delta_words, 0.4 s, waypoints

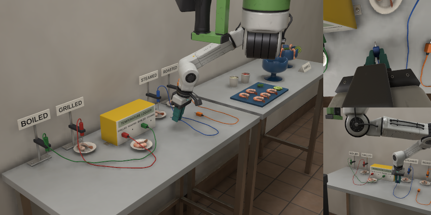R 64 710 1551, -21 97 15, 58 0 81, 17. Base. Camera 759, 0 39 92, 100 1 0

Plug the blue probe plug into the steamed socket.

R left 61 up 9 near 50 cw 4 close 17 B500500500
